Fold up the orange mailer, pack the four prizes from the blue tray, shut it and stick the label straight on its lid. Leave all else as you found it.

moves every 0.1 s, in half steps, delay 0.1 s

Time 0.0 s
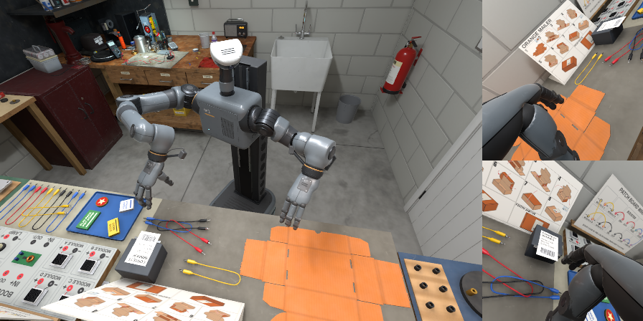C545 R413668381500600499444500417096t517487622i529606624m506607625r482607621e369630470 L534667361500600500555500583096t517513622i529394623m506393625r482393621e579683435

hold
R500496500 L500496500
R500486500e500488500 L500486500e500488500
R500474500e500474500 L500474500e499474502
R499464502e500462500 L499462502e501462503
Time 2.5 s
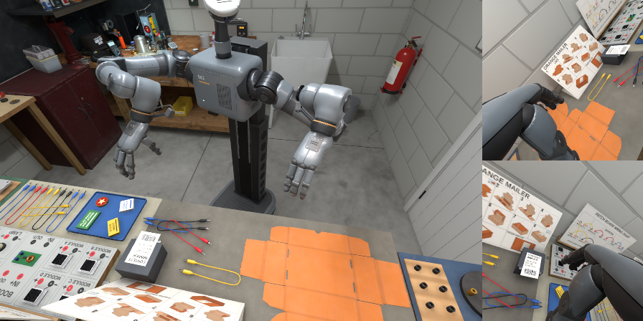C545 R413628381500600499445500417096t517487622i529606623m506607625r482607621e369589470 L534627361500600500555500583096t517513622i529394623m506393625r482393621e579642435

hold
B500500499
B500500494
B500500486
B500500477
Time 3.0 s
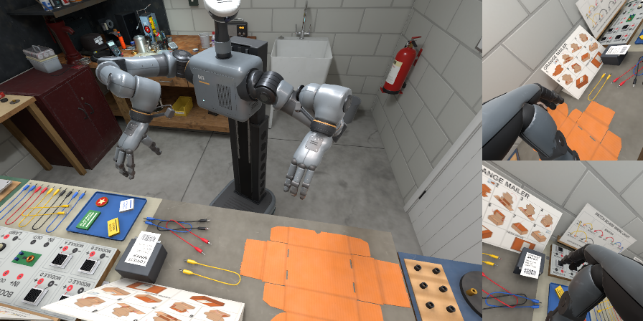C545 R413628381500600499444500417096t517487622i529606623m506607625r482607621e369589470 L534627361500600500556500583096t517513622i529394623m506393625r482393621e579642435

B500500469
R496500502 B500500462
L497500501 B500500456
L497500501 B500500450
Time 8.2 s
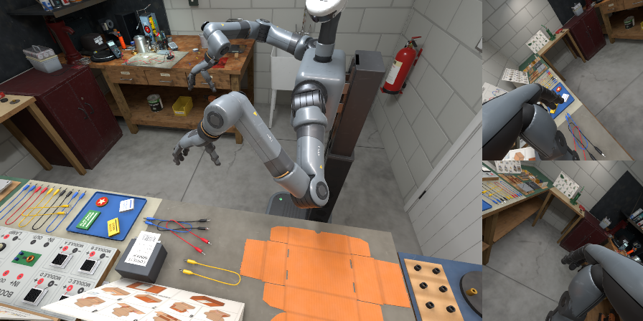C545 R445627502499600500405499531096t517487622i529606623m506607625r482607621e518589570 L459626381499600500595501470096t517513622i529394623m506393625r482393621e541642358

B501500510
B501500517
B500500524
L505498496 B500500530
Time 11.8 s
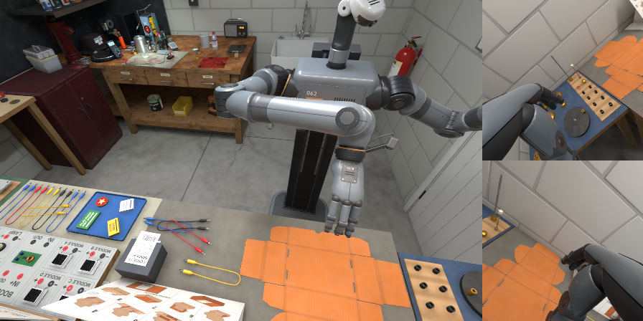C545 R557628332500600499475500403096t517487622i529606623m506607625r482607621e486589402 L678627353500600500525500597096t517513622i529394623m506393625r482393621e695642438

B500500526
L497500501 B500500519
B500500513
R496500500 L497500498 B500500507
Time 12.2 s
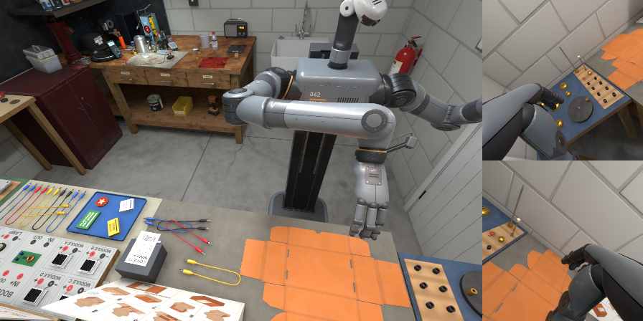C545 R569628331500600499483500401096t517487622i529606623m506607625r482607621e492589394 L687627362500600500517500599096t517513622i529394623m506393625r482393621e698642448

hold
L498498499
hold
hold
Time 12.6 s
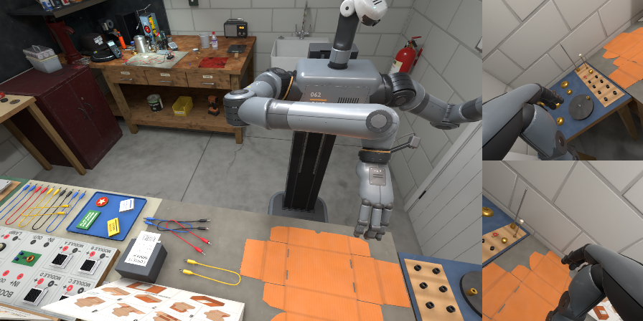C545 R570628331500600499484500401096t517487622i529606623m506607625r482607621e493589393 L688627363500600500515500599096t517513622i529394623m506393625r482393621e698642449

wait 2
R503502502500500496500
R512504507503500488500
R519506511507502481500e491504504
R527506517510502471500e487502506
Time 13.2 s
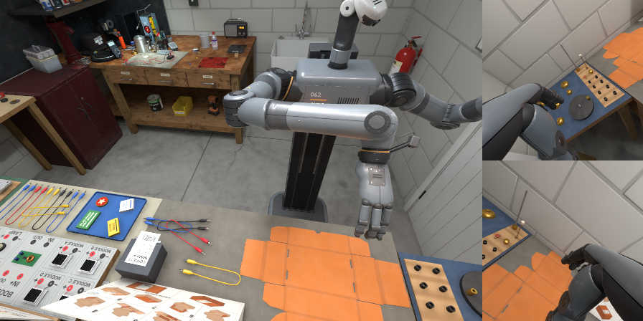C545 R572628331505600500484501401096t517487622i529606623m506607625r482607621e492590393 L688627363500600500516500599096t517513622i529394623m506393625r482393621e698642449

R536502522511504462500e483502509
R543498526516508454500e480508509
R548492529521510445500e478514510
R551482531526514438500e474516512
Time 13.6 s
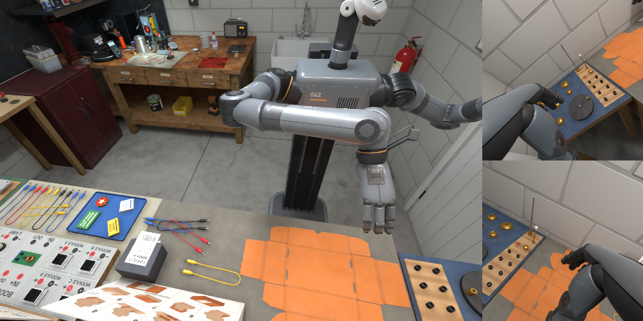C545 R580629336531595509483515403096t517487622i529606623m506607625r482607621e489591395 L688627363500600500516500599096t517513622i529394623m506393625r482393621e698642449

R553470532531520430500e469514516
R550454530538526422500e468516518
R541436520545532417500e468522518
R528418508551536412500e466522522
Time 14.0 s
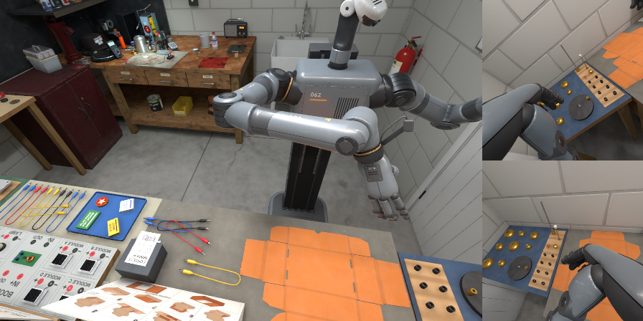C545 R593621343575563519485544412096t517487622i529606623m506607625r482607621e483594398 L688627363500600500516500599096t517513622i529394623m506393625r482393621e698642449

R510406492557542409500e463518527
R489402472567548405500e462522528
R470404456577552404500e467518527
R462414447588550404500e476516521
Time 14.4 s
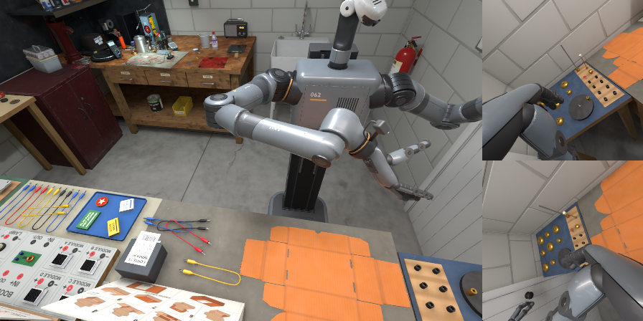C545 R597602342600505508501577437096t517487622i529606623m506607625r482607621e476598403 L688627363500600500516500599096t517513622i529394623m506393625r482393621e698642449

R460434443602546405500e486518512
R453460434611544406500e490514508
R445486429615544406500e488510509
R435514426618544405500
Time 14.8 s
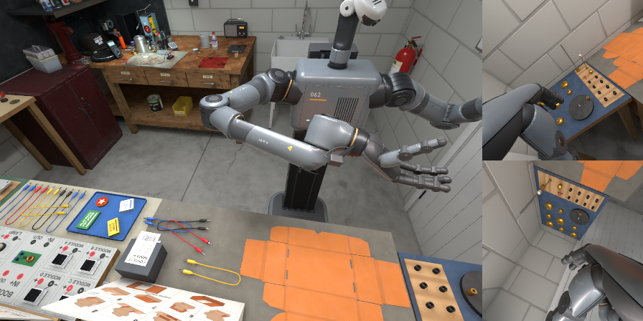C545 R587583327569451447556583497096t517487622i529606623m506607625r482607621e472600406 L688627363500600500516500599096t517513622i529394623m506393625r482393621e698642449

R428544429617544407500
R428568438615546410500
R431590451613550414500e490510508
R437606469611552417500e490512508
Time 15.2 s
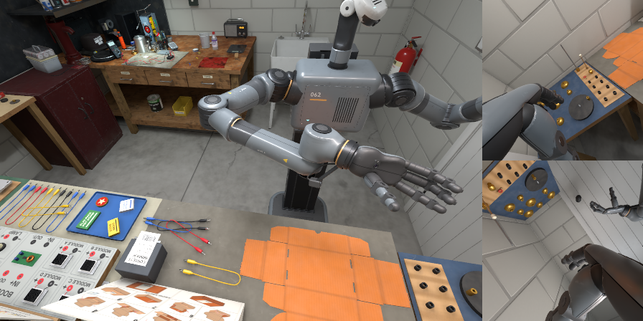C545 R570592310518491402597515517096t517487622i529606623m506607625r482607621e470602408 L688627363500600500516500599096t517513622i529394623m506393625r482393621e698642449

R441618485607554424500e490508508
R441620502599558429500e489508510
R427616517591562438500e482512517
R399606528579568450500e473516533
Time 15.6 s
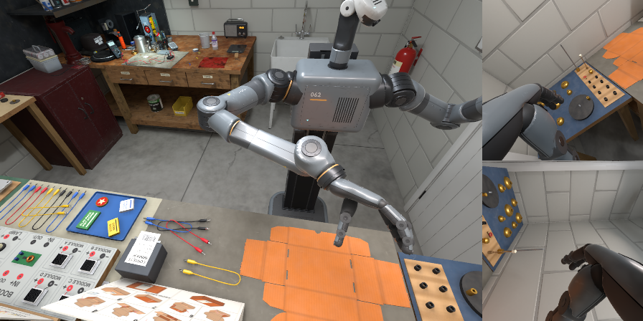C545 R556620306497563422586462465096t517487622i529606623m506607625r482607621e469604410 L688627363500600500516500599096t517513622i529394623m506393625r482393621e698642449

R378588539568568464500e467516543
R377574549558562477500e467516548
R388562558551554484500e469514551
R405556564547546488500e474514547
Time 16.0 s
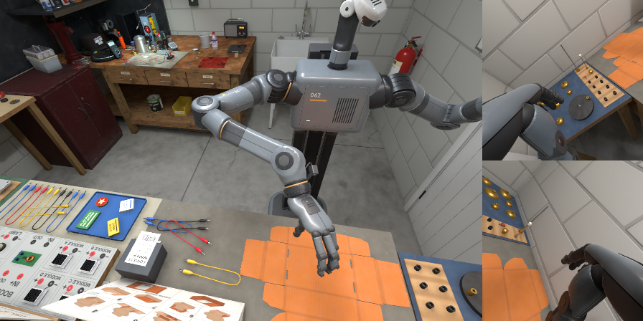C545 R531641316494595468543474414096t517487622i529606623m506607625r482607621e462608419 L688627363500600500516500599096t517513622i529394623m506393625r482393621e698642448

R424546564540540492500e480506537
R439536559535534496500e484506535
R453528551530526497500e488506528 L502500501
R465520542523518497500e491502523
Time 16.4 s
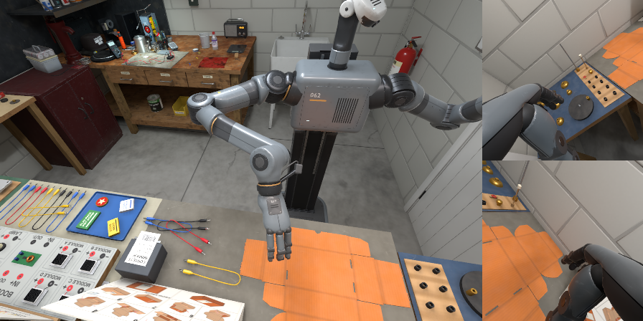C545 R514653331498600501512501401096t517487622i529606623m506607625r482607621e457610428 L688627363500600500516500599096t517513622i529394623m506393625r482393621e698643448

R476514532516512500500
R487506518509508501500
R494502506504504500500 L498502499
R497500501
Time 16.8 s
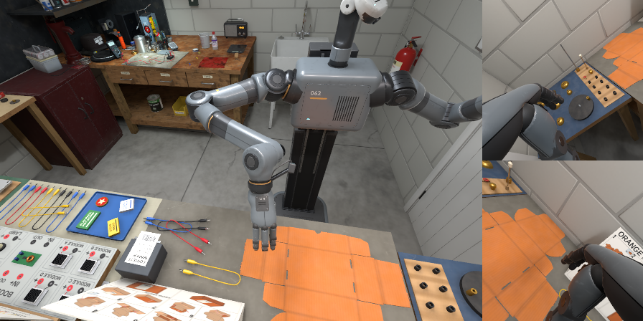C545 R509656338500599513502513401096t517487622i529606623m506607625r482607621e456610431 L688626363500600500516500599096t517513622i529394623m506393625r482393621e698642449

hold
hold
R496510495t500501500i500499500m500498500r500499500 L468520476503502499500t500499500i500501500m500502500r500502500
R492520490t500505501i500498501r500497500 L436544452503506499500t500496501i500502501m500501500r501506500
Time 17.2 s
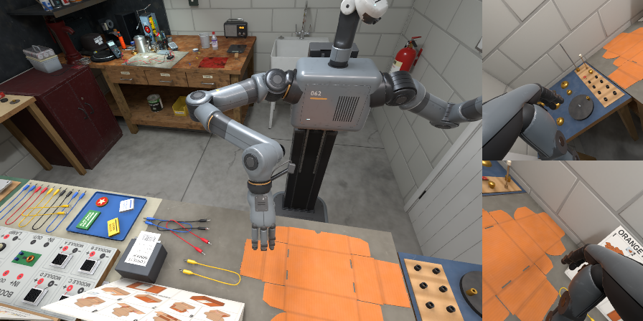C545 R508656339500599514501514401096t517487622i529606623m506607625r482607621e456610431 L688627363500600500516500599096t517513622i529394623m506393625r482393621e698642449

R489528487t500502501m500498500r500498500 L424554440503508499500t500483504i499509503m500506501r501506500
R490528485t500503501i500498501r500498500 L422554439503506499500t500493501i499508501m500504500r500503500
R491526488i500498501 L421552441503506499500t500495500m500504500r500505500
R492524490t500502501i500496501m500497500r500498500 L422552444503506499500t500500499m500506500r500505500
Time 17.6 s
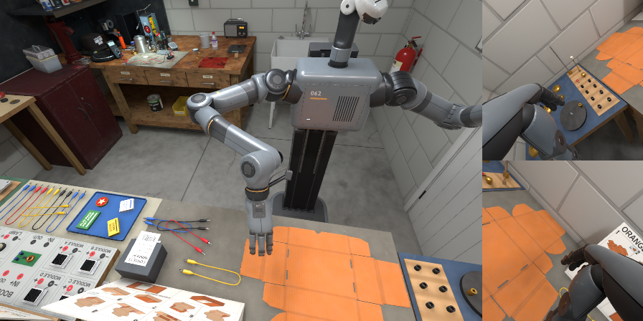C545 R506661336500599514501514401096t517490623i529604624m506605625r482604621e456612431 L673637351501600503520497598085t517502625i528402626m506398625r483399621e699639444

R490524489t500504501i500498501m500499500r500497500 L424552445502506501500t500498500i500502500m500504500r500505500
R491524488t500509502i500497501m500498500r500496500 L425552443502506501500t500496500i500504500m500506500r500505500
R492526486t500502500i500498500m500496500 L423554442501506498500t500496500m500504500r500505500
R491526488t500506501i500496501m500497500r500497500 L421554441501508498500t500497500i500505500m500507500r500505500
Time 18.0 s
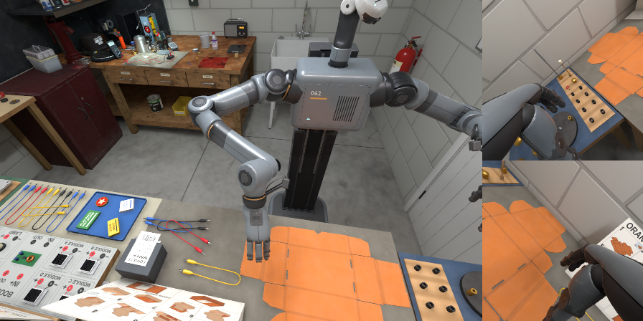C545 R504666334500599514501514401091t517495624i529601625m506603625r483601621e457615430 L656649339502600506524494597079t517500624i528406625m506403625r483405621e700634433

R490524489t500496499i500501499 L421552441502508501500t500496500m500505500r500505500
R490524489t500499499i500498499m500496500r500497500 L422550439502506501500t500494500i499506500m500506500r500505500
R490526489 L421552441502506501500t500496500i499508500m500505500r500505500
R491526488i500497499m500495500r500497500 L421552441500506500500t500495500i500505500m500507500r500505500
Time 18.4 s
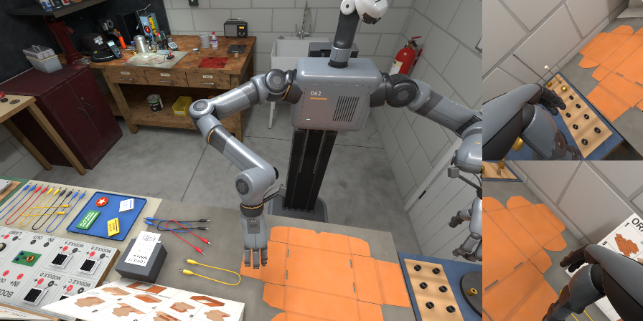C545 R502672331500599514501514401086t517496624i528598625m506600624r483598621e458617428 L640660326504600509529490595068t517495624i527411625m506410625r484411621e696633417

R489524487t500502500i500499500m500499500 L421552441500508500500i500503500r500505500
R490524489t500510501i500494501m500496500r500497500 L421552441502508501500t500494500i499506500m500507500r501507500
R490524489t500503500i500497500m500498500 L421552441502506501500t500490500i499509500
R490524489t500504500i500497500r500497500 L421552441500506500500t500490500i499506500m500507500r501507500
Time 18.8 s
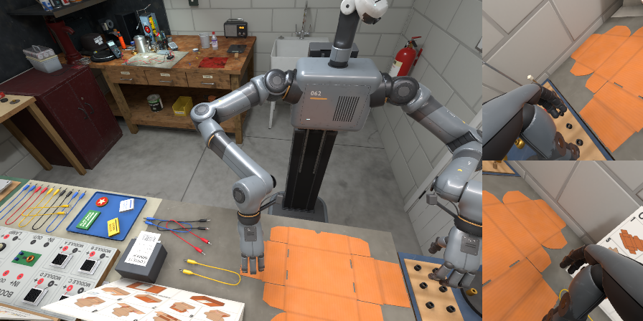C545 R500678328500599514501514401079t517499624i528594625m506595624r483595621e459620427 L623672314504599511534488593056t517490624i527418625m506417625r484418621e683639401

R491526488t500514500i499492500m500495500 L421552441501508498500t500491500i499506500m500506500
R493524489t500501500i500499500m500499500r500498500 L427548447501506498500t500497500i500505500m500506500r500505500
R494514494t500510500i500494500m500495500 L452530467500504500500i500502500m500502500r500505500
Rt500493499i500504500m500501500 Lt500492498i499507498m500504499
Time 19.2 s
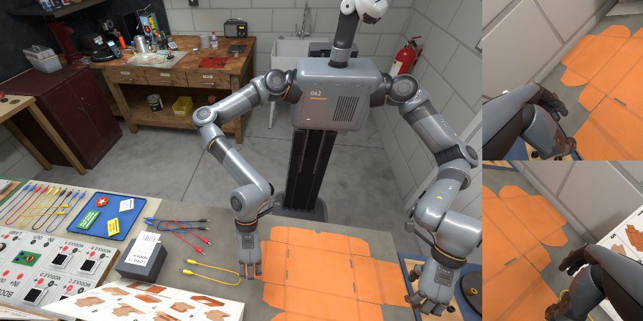C545 R498683326500599514501514401063t517509624i527587625m506591624r483592621e460623426 L607683301506599513538485591037t517480624i526426625m506425625r485425621e667643389

R503498502 Lt500498500i500501500m500502500r500502500
L503498502t500496499i500503499m500502499
Lt500503500i500498500m500501500
Lt500502500
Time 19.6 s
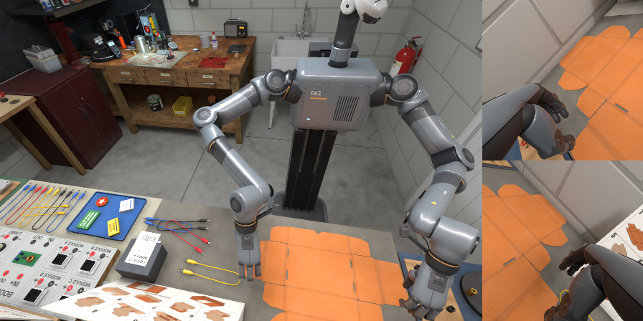C545 R498683326500599514501514401071t517503624i528591625m506592624r483592621e460623426 L605684300506599513539486591031t517476623i526430625m506428624r485428621e665643388

R497500498 L499500497
L499500497
hold
R500500500 Lm500499500
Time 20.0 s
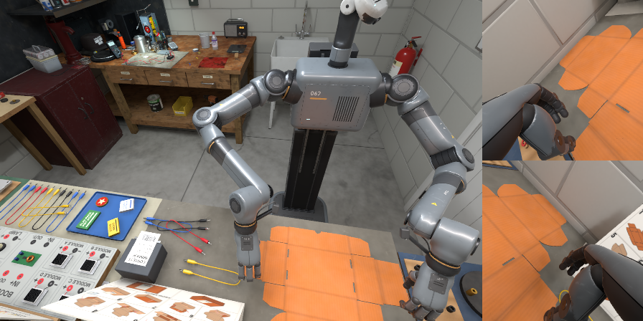C545 R498684325500599514501514401072t517503623i528591625m506592624r483592621e460623425 L605684299506599513539486591033t517478623i526429624m506429624r485428621e665643388

hold
hold
R499528497 L498532496
R499556495 L498566492
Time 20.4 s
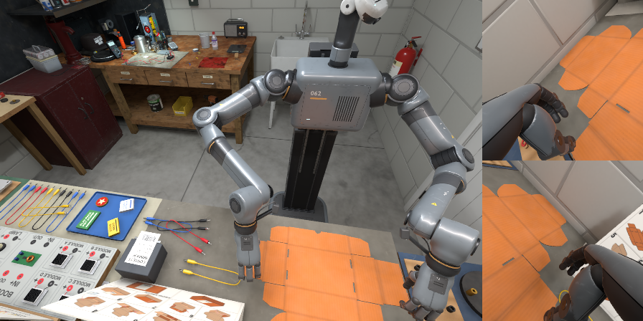C545 R498684325500599514501514401072t517503623i528591625m506592624r483592621e460623425 L605685299506599513539486591033t517478623i526429624m506428624r485428621e665643387

R498570492e512524491 L499580490
R498566492 L499576490
R500550496 L500556496
R503534502 L499536502
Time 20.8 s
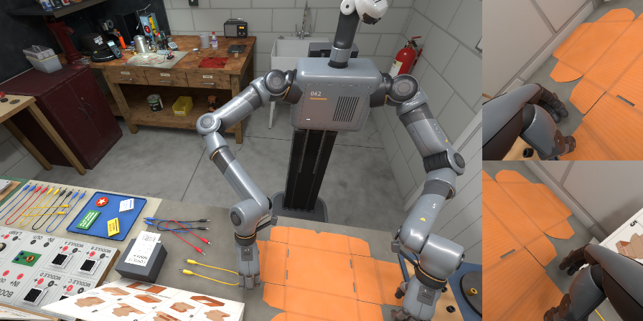C545 R497698323500599515501515401072t517502623i528591625m506592624r483592621e463628424 L604702297506599514539485591033t517478623i526429624m506428624r485428621e661648388

R502528504 L498526503
R502526504 L500526504
R502516501 L500522504i500499501
hold
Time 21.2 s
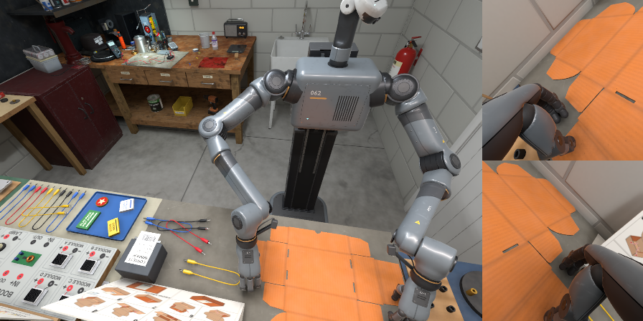C545 R498703324500599513501513401072t517502623i528591625m506592624r483592621e465632423 L604705297505599511539487591032t517478623i526430624m506429624r485428621e659650389

Rm500499500 Li500498501m500499501
Li500497501
R502510501i500501499 L500520507
R504508512 L501512517i500496501
R506504525 L503504530i500496502m500499501
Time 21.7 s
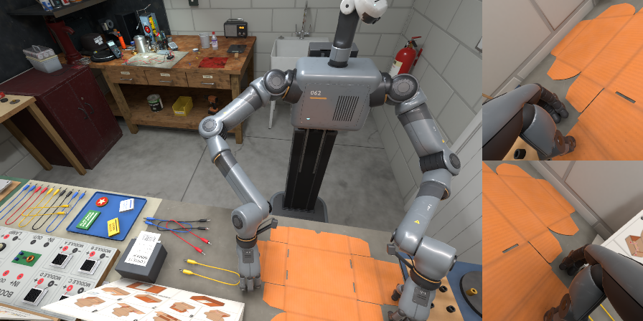C545 R498703324500599513501513401072t517502623i528591625m506592624r483592621e465632424 L604705298505599511539488591033t517478623i526430624m506428624r485428621e660650389

R510504541m500499501 L508504545i500497502
R512504554 L513506557i500499501
R511504563 L513508564i500502500
R511504563i500499501 L515510565i500504499m500501499
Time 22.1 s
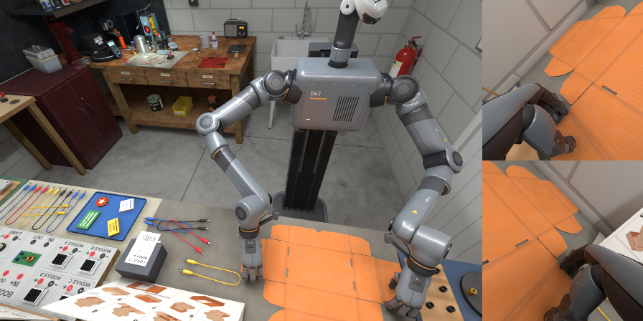C545 R500703333500599513501513401073t517502623i528593624m506592625r483592621e461631429 L605704307505599511539488591036t517478623i526424626m506428625r485428621e666652395

R510506560i500498501m500499501 L514510562i500504499
R512506558 L512508561i500505499
R512506561e484484535 L515508560
R510502557i500497501 L515502556
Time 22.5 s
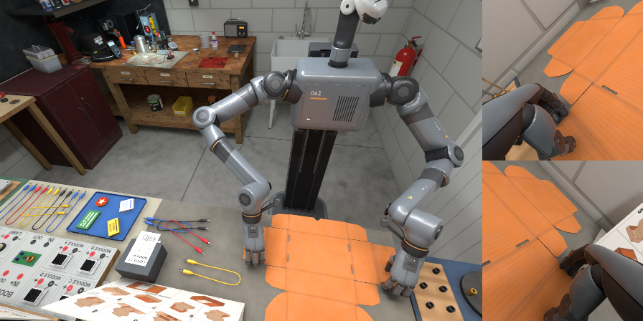C545 R503703345500599512501512401073t517502623i528592625m506592625r483592621e457630438 L608704320505599511539488591034t517478623i526427625m506429624r485428621e674653403

R502478532 L512478531i500503499
R492452502503498499500m500499499 L506454506500500500500
R485450482494488499500i500500499m500500499 L489456522491498504500i500500499
R482466480488478497500i500501499 L473474556479494508500i500498500e526508550
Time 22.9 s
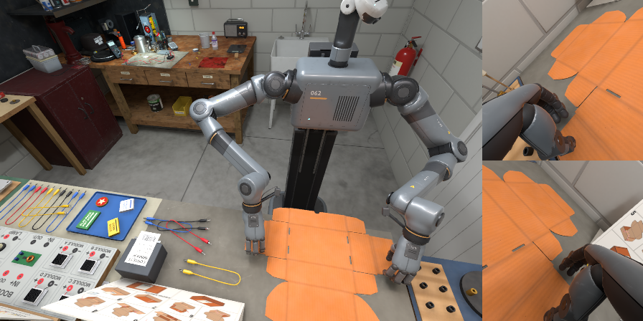C545 R502697350500599513503513401071t517502623i527590626m506591625r483591621e454624442 L610698325505599510539489591032t517478623i526430624m506429624r485428621e679652408

R481472481485474498500m500501500 L467482578472494511500e525520571
R481472481483474497500i500501500 L467482583472494511500i500499501
R482474480483472497500 L467484578472494511500
R481478477484472495500 L464488574472494511500
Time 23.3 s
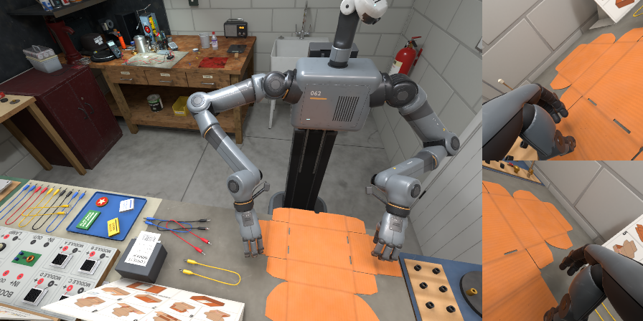C545 R498691345500600501523501403072t517502623i528591625m506591625r483591621e453619445 L603694340497600490535510593033t517478623i526428625m506429624r485428621e683656421

R480488483485472493500 L461494572472492511500
R477494491488472493500 L460498570470492510500
R477496495488472493500 L460502570470492507500
R478496494488472493500 L460504570472490509500
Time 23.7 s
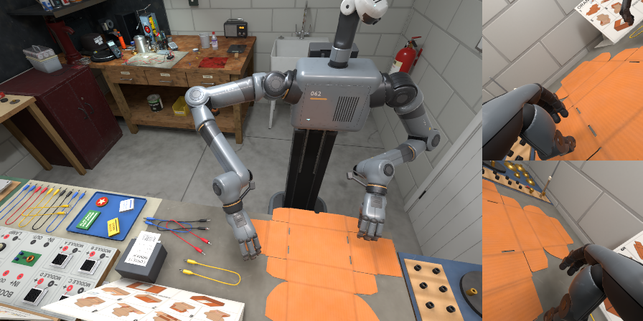C545 R494688341506599491543490410072t517502623i528591625m506591625r483591621e452613446 L595693355491595469528532590033t517478623i526428625m506429624r485428621e681663440

R476500493488472493500 L460506570472490509500e468516588
R476500493488472493500 L460506570470490507500e471506578
R481498493488472493500 L459506569470492507500
R484498495490474494500 L459508569472494509500
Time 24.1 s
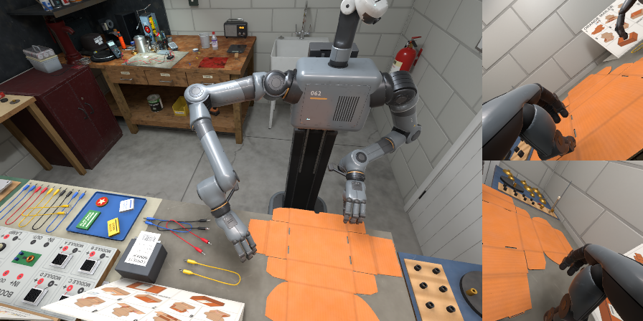C545 R490688340514598484560479423072t517502623i528591625m506591625r483591621e452610445 L586693369489585448519553583033t517478623i526428625m506429624r485428621e674667459

R489498498493482496500e502516497 L462518566469500505500
L467530562467506501500
L472536558466510498500
L472534553469510498500
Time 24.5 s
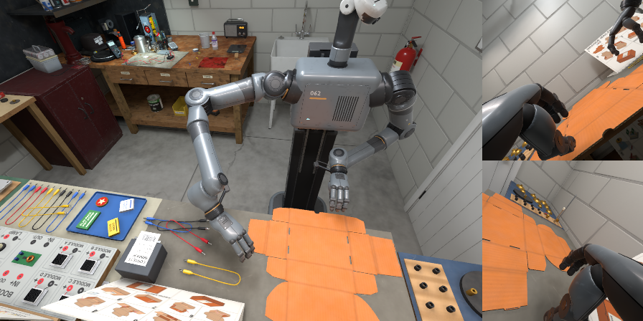C545 R488687339518596481567474430072t517502623i528591625m506591625r483591621e452614445 L578697382487570430519571568033t517478623i526428625m506429624r485428621e671667465

L481522535480508498500
hold
L499502502
hold
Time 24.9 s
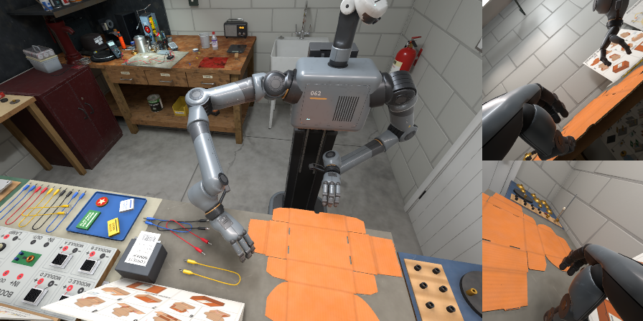C545 R488687339518597481567474430072t517502623i528591625m506591625r483591621e452614445 L575700388485561422523579558033t517478623i526428625m506429624r485428621e671668463

hold
hold
R502498501 L502500501
L501500503
hold
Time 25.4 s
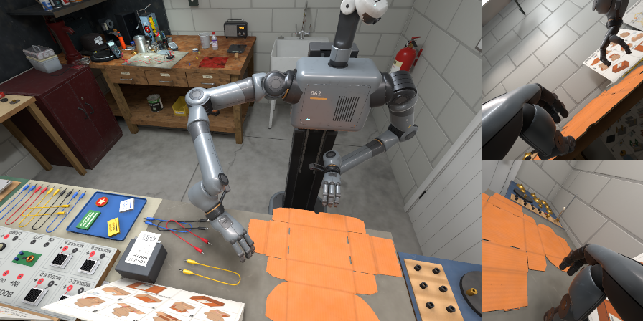C545 R488687339518597481567474430072t517502623i528591625m506591625r483591621e452614445 L575700388485562423523578558033t517478623i526428625m506429624r485428621e672667463

L502500501
hold
hold
Rt504502501i500503500m500501500
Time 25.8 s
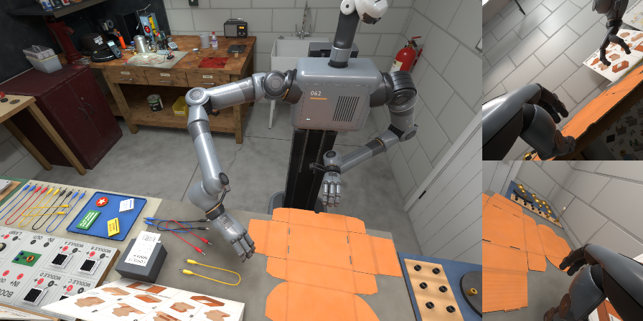C545 R488687339518597481567474430072t517502623i528591625m506591625r483591621e452614445 L575700388485562423523578558033t517478623i526428625m506429624r485428621e672667463

Rt532520500i502515497m500510500r500504500
Rt553546487i503530490m500531497r499515499
Rt551569468i505543476m500544489r497534491
Rt517578455i504531480m500547479r496540483
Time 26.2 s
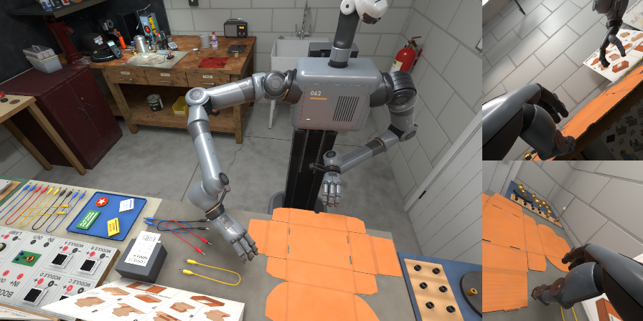C545 R488687339518597481567474430066t561530619i530613619m506612624r483601621e452614445 L575700388485562423523578558033t517478623i526428625m506429624r485428621e672667463

Rt487561462i502517487m500527484r497530484
Rt479534479i501509491m500513489
Rt490511493m500506493r499509491
Rt494504498m500505495r499507493
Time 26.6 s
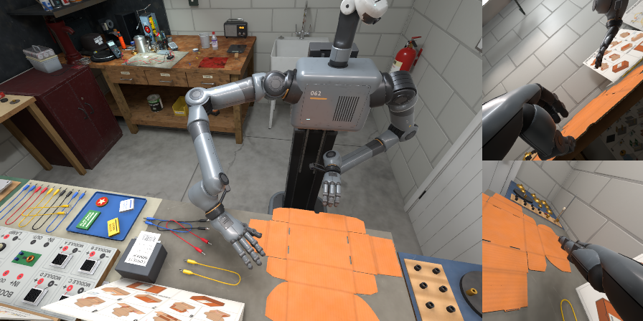C545 R488687339518597481567474430027t562601575i533640599m506649605r479638604e452614445 L575700388485562423523578558033t517478623i526428625m506429624r485428621e672667463

L500506500492500502500
L499516497478500505500
L499524495468500506500
L499526495466500505500
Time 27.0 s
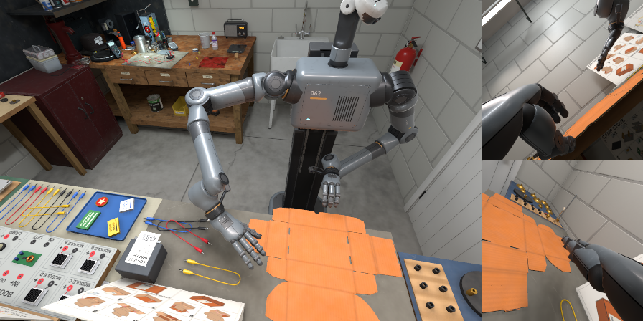C545 R488687339518597481567474430028t559603574i533642597m506653601r478644597e452614445 L575702388483552416520585549033t517478623i526428625m506429624r485428621e671668460

Rt501500500 L499526495466498505500
L499528495465498507500
L494522482473500507500
L492514460486502503500
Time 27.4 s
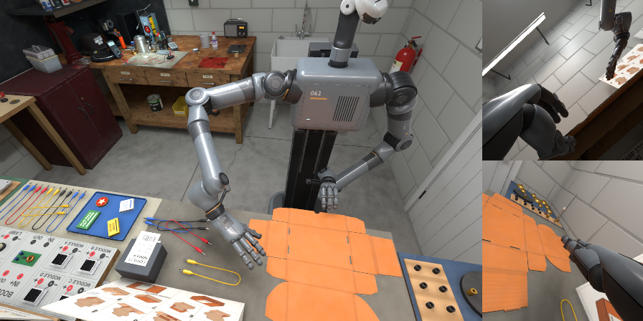C545 R488687339518597481567474430028t560603574i533642597m506653601r478644597e452614445 L575707386482528406516595526033t517478623i526428625m506429624r485428621e665673453

Rt498501500 L493506458496500500500
L497502477
hold
Rt501500500
